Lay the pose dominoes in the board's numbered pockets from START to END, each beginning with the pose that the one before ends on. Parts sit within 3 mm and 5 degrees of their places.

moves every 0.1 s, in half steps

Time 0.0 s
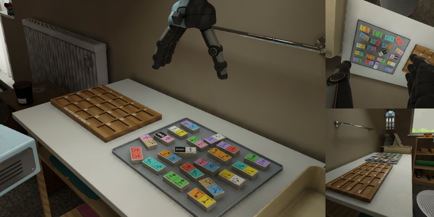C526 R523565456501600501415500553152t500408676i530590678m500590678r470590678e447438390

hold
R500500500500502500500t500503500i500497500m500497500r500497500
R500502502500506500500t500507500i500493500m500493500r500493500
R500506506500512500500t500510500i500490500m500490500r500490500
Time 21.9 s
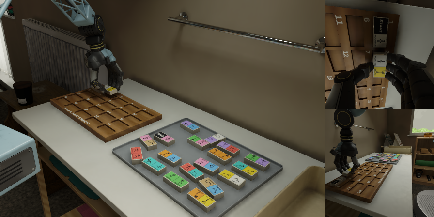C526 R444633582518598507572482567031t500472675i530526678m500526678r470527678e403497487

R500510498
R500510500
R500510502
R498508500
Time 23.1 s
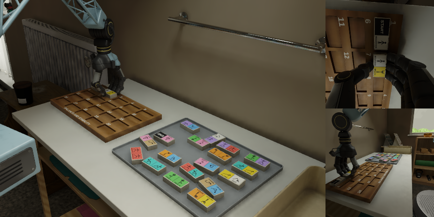C526 R444637582504600504574494567031t500472676i530526678m500526678r470526678e414502488

R500500500i500494498r500494498
Rt500510497
Rt500505498i500497499m500497499r500497499
R500498500t500500501i500500501m500501500r500500501
Rt500499500i500501500r500501500
Ri500501500m500501500r500501500
Ri500501500m500501500r500501500
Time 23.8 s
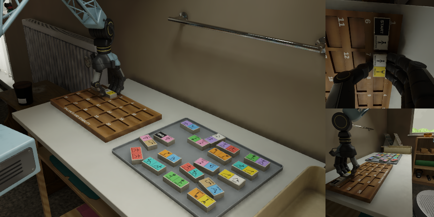C526 R444637582504600504574494567035t500470676i530528678m500528678r470528678e414502488

Rt500499500i500502500m500502500r500502500
Rt500497500i500503500m500503500r500503500
Rm500502500
hold
hold
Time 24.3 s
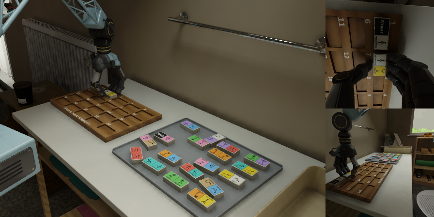C526 R444637582504600504574494567039t500468676i530530679m500530678r470531678e414502488

R500492498
R500482498
R502476494500502500500
R507478488500506500500
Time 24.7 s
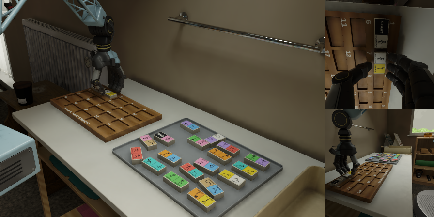C526 R444634581505600504574494567040t500467676i530531679m500530678r470531678e414499487

R518480469500518500500
R531480441500534500500
R544486414500546500500
R553490396498556502500
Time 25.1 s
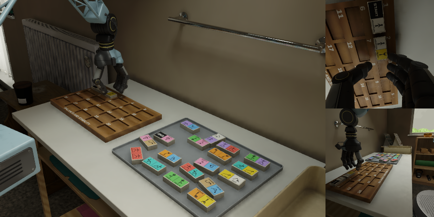C526 R450630570505600503587494549040t500467676i530531679m500530678r470531678e413490482

R558496389498560502500
R560498387498562500500
R560498387498562500500
R558500389498562500500
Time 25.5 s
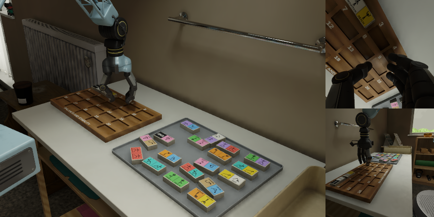C526 R463630546505600501600495505040t500467676i530531679m500530678r470531678e415479475

R560500387498560500500e505470476
R560500389498560500500e509474476
R558500389498562500500e517476477
R560500389498562502500e521478479
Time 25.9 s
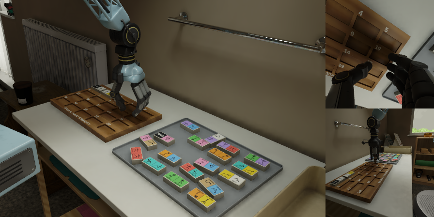C526 R475630521504600499591496460040t500467676i530531679m500530678r470531678e418473469

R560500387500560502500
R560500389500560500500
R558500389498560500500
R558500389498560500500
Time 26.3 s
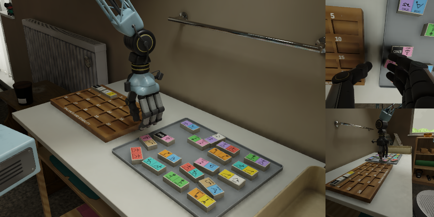C526 R487630500503600498568497427040t500467676i530531679m500530678r470531678e425469464

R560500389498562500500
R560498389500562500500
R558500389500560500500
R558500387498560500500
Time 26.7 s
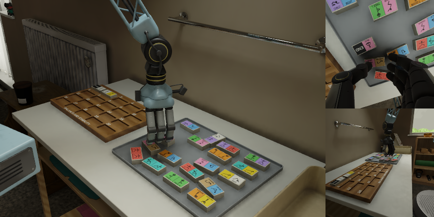C526 R501630473501600498524498403040t500467676i530531679m500530678r470531678e434467459

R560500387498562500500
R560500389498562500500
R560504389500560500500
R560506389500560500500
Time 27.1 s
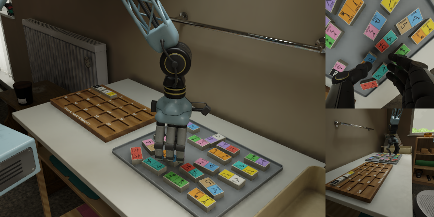C526 R513630448499600498478498403040t500467676i530531679m500530678r470531678e445468455

R560510389498560500500
R558516389498560500500
R553518398498556498500
R546516414500548498500e555530489
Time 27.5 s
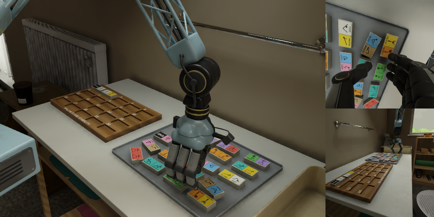C526 R526633425498600498438497422040t500467676i530531679m500530678r470531678e460473451

R533514438500534498500
R520514461498520500500
R509510480498510500500
R504504492
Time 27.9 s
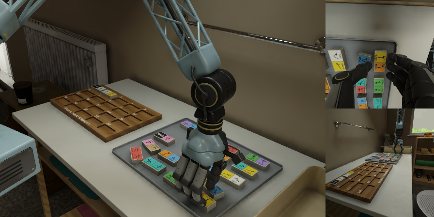C526 R531636415498600498425497434040t500467676i530531679m500530678r470531678e466477450

hold
R500500498500500500500
hold
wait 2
R498500500
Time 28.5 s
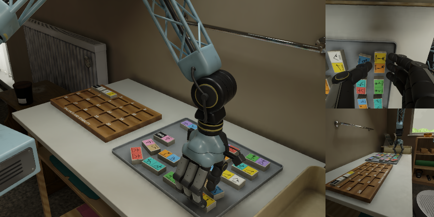C526 R531636414498600498424497435040t500467676i530531679m500530678r470531678e467478450

R494500498
R490500496
R490500494500500498500
R494502496
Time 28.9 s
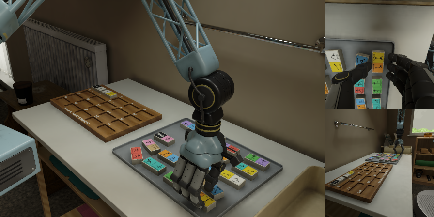C526 R529636414499600498424498435040t500467676i530531679m500530678r470531678e466477449

R498504498498500502500
R500508502496500506500
R502506504496500506500
R506504504496500504500
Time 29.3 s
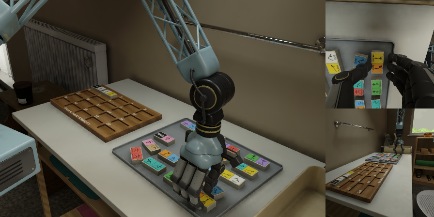C526 R529637414496600496425494435040t500467676i530531679m500530678r470531678e467479452

R508502506
R508504506
R504506502502500496500
R500510500504500494500
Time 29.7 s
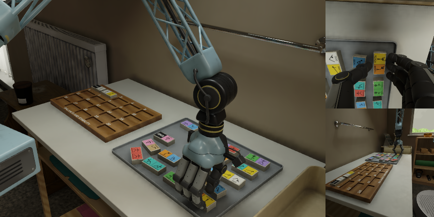C526 R531638415496600495424494435040t500467676i530531679m500530678r470531678e467481452

R498510498506500494500
R500510498
R500510500
hold
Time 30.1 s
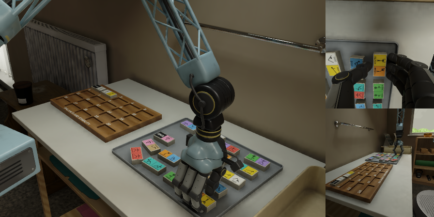C526 R530641415499600498424498435040t500467676i530531679m500530678r470531678e469480450

hold
hold
hold
R500484500
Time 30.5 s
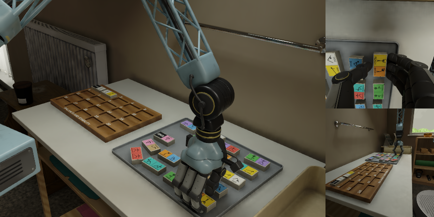C526 R530641415499600498424498435040t500467676i530531679m500530678r470531678e469480450

R500470500
R498470500
R498480500
hold
